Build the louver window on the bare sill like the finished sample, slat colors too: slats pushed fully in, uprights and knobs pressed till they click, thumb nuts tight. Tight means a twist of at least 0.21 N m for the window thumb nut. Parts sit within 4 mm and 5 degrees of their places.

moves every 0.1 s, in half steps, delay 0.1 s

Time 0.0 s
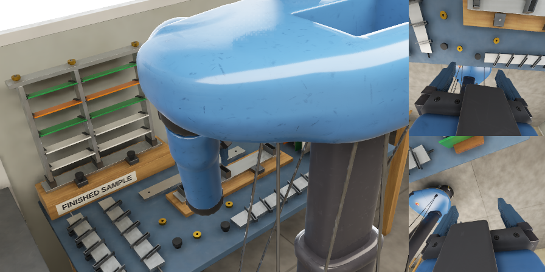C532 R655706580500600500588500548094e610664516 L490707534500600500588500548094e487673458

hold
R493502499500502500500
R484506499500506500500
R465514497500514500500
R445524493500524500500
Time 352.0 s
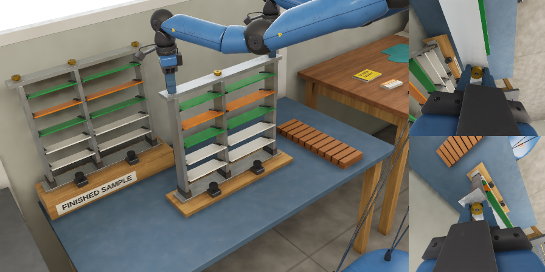C532 R553649634500600500509500400028e623602597 L461649569500600500511500401028e533596534

R500500500500436500500 L499498498500436500500
R500500500500400500500 L499498498500400500500
R500498500500394500500 L500498500500392500500
R501498497500394500500 L500500500500394500500
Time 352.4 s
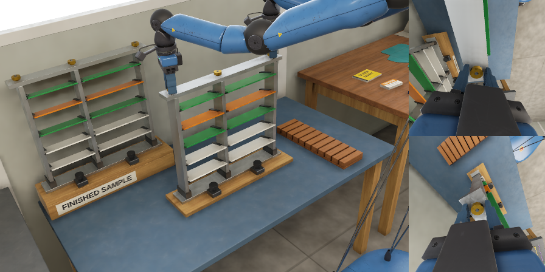C532 R553649634500600500535500406037e623602597 L461648569500600500537500407037e532596534

R502498499500394500500 L500500500500394500500
R502500499500396500500 L502500499500394500500
R500498500500396500500 L502500499500394500500
R500500500500394500500 L502500499500396500500
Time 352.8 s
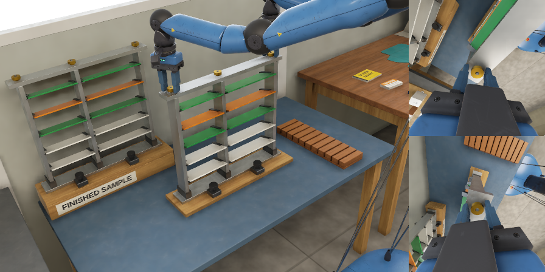C532 R553649634500600500592500461037e623602597 L461649569500600500593500464037e532595534

R500500500500394500500 L500500500500396500500
R502500499500396500500 L500500500500394500500
R500498500500396500500 L500498500500394500500
R500498500500394500500 L502498499500396500500
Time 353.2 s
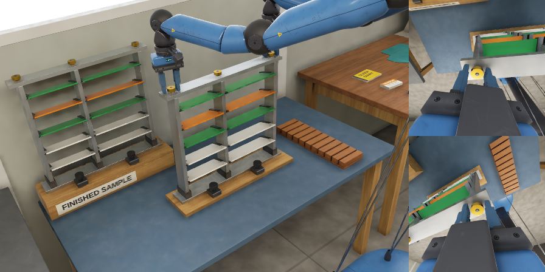C532 R553649634500600500595500531037e623602597 L461649569500600500594500533037e532596534

R502498499500394500500 L502498499500396500500
R502500499500394500500 L502500499500394500500
R500500500500396500500 L500500500500394500500
R500498500500396500500 L500498500500396500500
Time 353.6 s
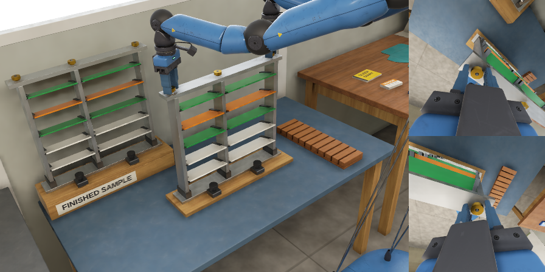C532 R553649634500600500534500594037e623602597 L461649569500600500532500595037e532596534

R500498500500394500500 L500498500500396500500
R502500499500394500500 L502500499500394500500
R502500499500396500500 L502500499500394500500
R502500499500396500500 L502498499500396500500
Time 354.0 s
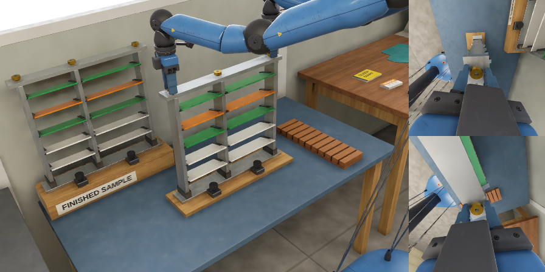C532 R553649634500600499455500589037e623601597 L461649569500600500453500588037e532595534

R500498500500394500500 L500498500500396500500
R500500500500394500500 L500500500500394500500
R500500500501394502500 L500500500500394500500
R502500499501396502500 L500500500500394500500
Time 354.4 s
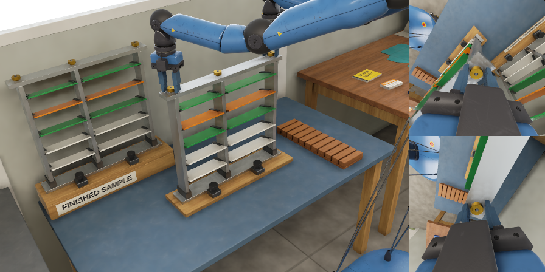C532 R553649634501600499404501529037e623601598 L461649569501600500404501527037e532595534

R502498499500396500484 L502498499500394500484
R500498500500394500500 L502498499500396500500
R500498500500402500500 L500500500498402501500
R502500499500440500500 L500500500498440501500
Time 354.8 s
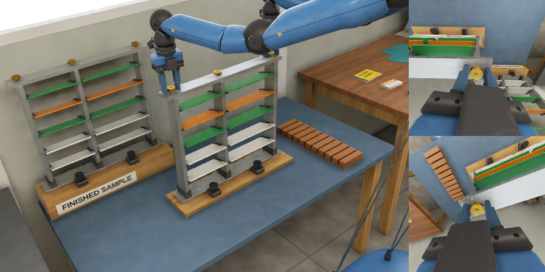C532 R553649634500600500409500460037e623601597 L461649569501600500410501457037e532595534

hold
R500500500 L499498498501498502500
R500500500500500500500
L500498500500500500500
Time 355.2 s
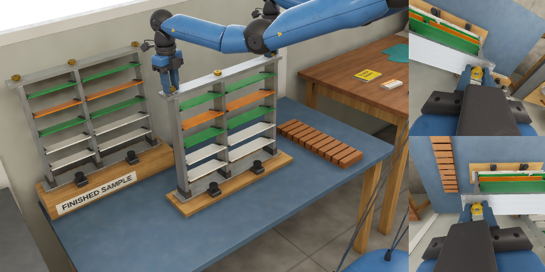C532 R553649634500600500429500429027e623601597 L461649569500600500431500428028e532596534

hold
hold
hold
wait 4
R500500500500546500490 L501498502500544500490
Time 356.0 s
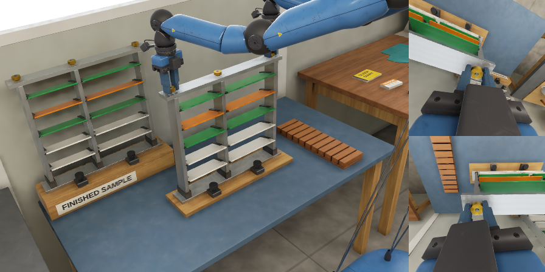C532 R553649634500600500430500429027e623601597 L461649569500600500431500428028e532596534

R500500500500590500500 L501498502500590500500
R500500500500604500500 L500498500500604500500
R499500498500604500500 L500498500500606500500
R499500498500604500500 L500498500500606500500
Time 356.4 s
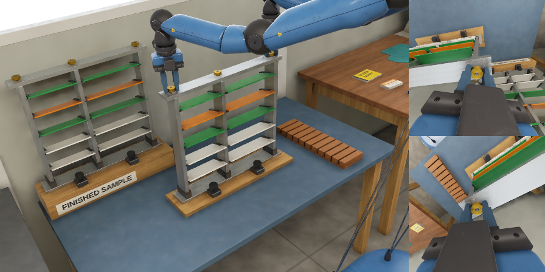C532 R553649634500600500401500486026e623601597 L461649569500600500401500483027e532596534

R499500498500606500500 L500498500500604500500
R499500498500606500500 L501498502500604500500
R499500498500600500500 L501498502500600500500
R499500498500574500500 L501498502502576499500
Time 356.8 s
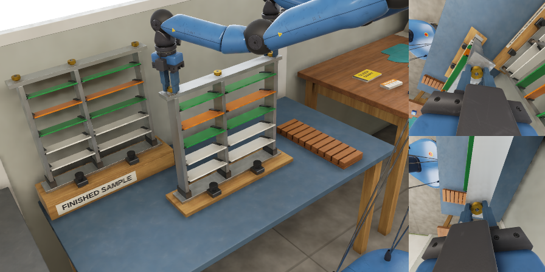C532 R553649634500600500421500562026e623601597 L461649569500600500420500559027e532596534

R499500498500548500500 L501498502502550499500
R499500498500538500500 L500498500500538500500
R499500498500536500500 L500498500500534500500
R499500498500534500500 L500498500500534500500
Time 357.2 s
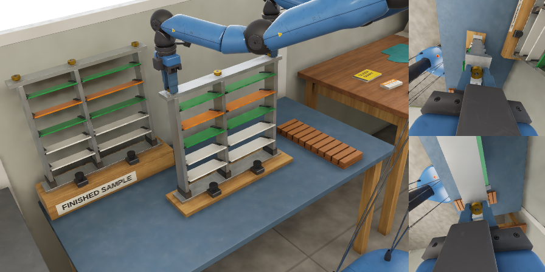C532 R553649634500600500451500587026e623602597 L461649569500600500449500586027e532596534

R499500498500538500500 L500498500500540500500
R499500498500564500500 L501498502500564500500
R497500499500592500500 L501498502500590500500
R497500499500602500500 L501498502500604500500
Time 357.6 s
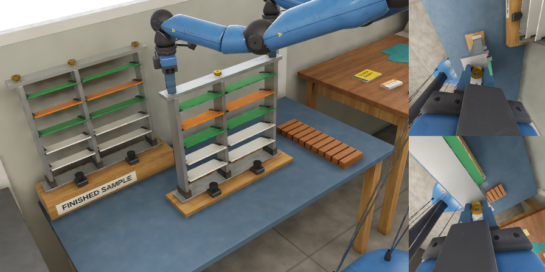C532 R553649634500600500491500600026e623602597 L461649569500600500489500599027e532596534

R498500501500604500500 L501498502500606500500
R498500501500606500500 L501498502500606500500
R498500501500606500500 L501498502500604500500
R498500501500606500500 L500498500500606500500
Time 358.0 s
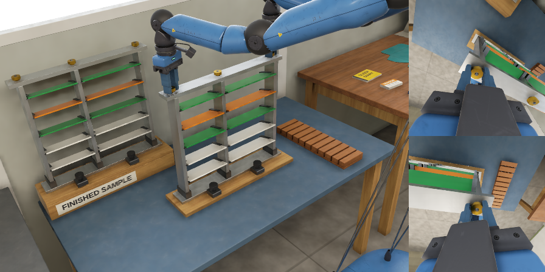C532 R553649634500600500566500575026e623602597 L461649569500600500564500577027e533596534

R498500501500600500500 L500498500500602500500
R498500501500574500500 L500498500500576500500
R500500500500548500500 L501498502500548500500
R500500500500538500500 L501498502500536500500
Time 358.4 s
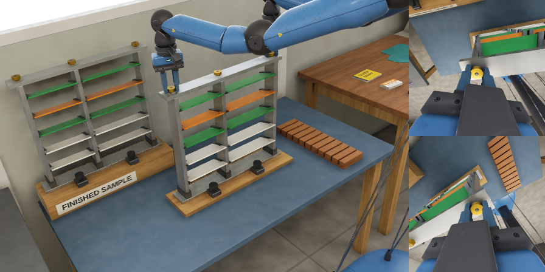C532 R553649634500600500598500520026e623602597 L461649569500600500598500522027e533596534

R500500500500536500500 L501498502500534500500
R500500500500534500500 L500498500500534500500
R500500500500534500500 L500498500500536500500
R500500500500534500500 L500498500500536500500
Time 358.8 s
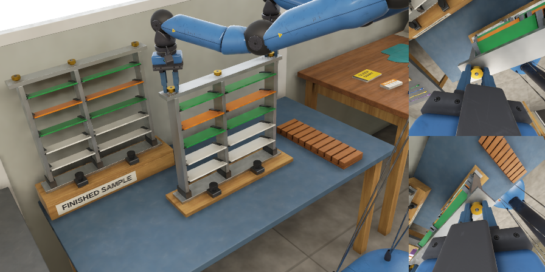C532 R553649634500600500600500496026e623602597 L461649569500600500600500498027e533596534

R500500500500534500500 L501498502500534500500
R500500500500534500500 L501498502500534500500
R500500500500534500500 L501498502500534500500
R500500500500536500500 L501498502500534500500
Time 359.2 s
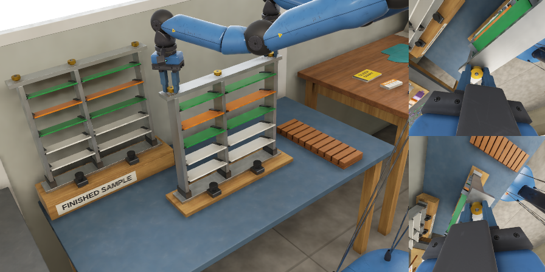C532 R553649634500600500594500467026e623602597 L461649569500600500595500468027e533596534

R500500500500536500500 L501498502500534500500
R500500500500534500500 L501498502500536500500
R500500500500534500500 L501498502500536500500
R500500500500534500500 L501498502500534500500
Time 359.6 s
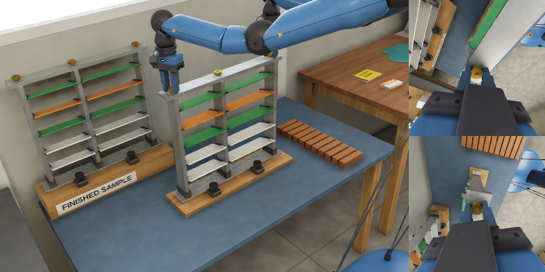C532 R553649634500600500582500442026e623602597 L461649569500600500583500444027e533596534

R500500500500534500500 L501498502500534500500
R501500502500534500500 L500496500500534500500
R501500502500540500500 L500496500500540500500
R501500502500566500500 L500498500500564500500
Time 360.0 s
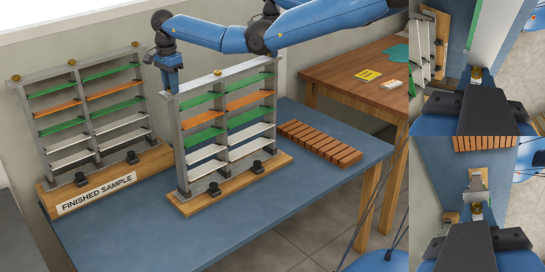C532 R553649634500600500563500422026e623602597 L461649569500600500564500424026e533596534

R500500500500592500500 L500498500500590500500
R500500500500602500500 L498498501500604500500
R500500500500596500500 L498498501500600500500
R500500500500460500500 L501500502500458500500
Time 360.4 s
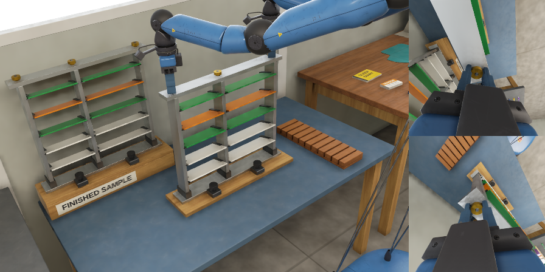C532 R553649634500600500509500400026e623601597 L461649569500600500512500401026e532596534

L503500501500418500490
L503500501500454500490
L503500501500490500490
L503500501500498500490
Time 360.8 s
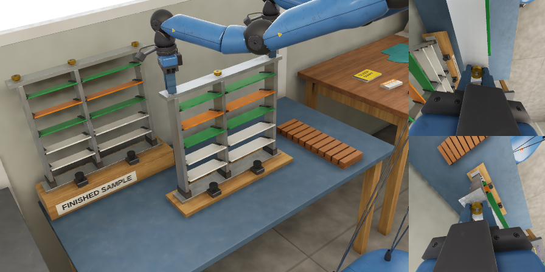C532 R553649634500600500526500403026e623601597 L461649569500600500529500404026e532596534

R500500500500502500500 L503500501500502500500
R500500500500510500500 L503500501500508500500
R500500500500512500500 L503500501500512500500
hold
hold
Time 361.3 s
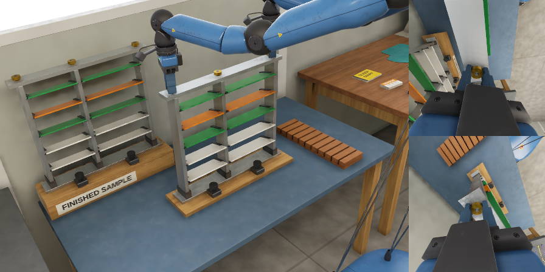C532 R553649634500600500521500402026e623601597 L461649569500600500526500403026e533596534

hold
R500500500500542500500
R500500500500578500500
R500500500500556500500
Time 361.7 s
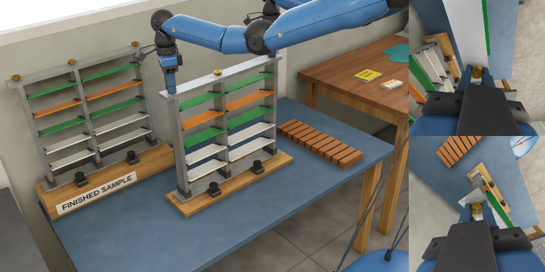C532 R553649634500600500517500401026e623601597 L461649569500600500525500403026e533596534

R500500500500520500500
hold
hold
R500500500500456500511
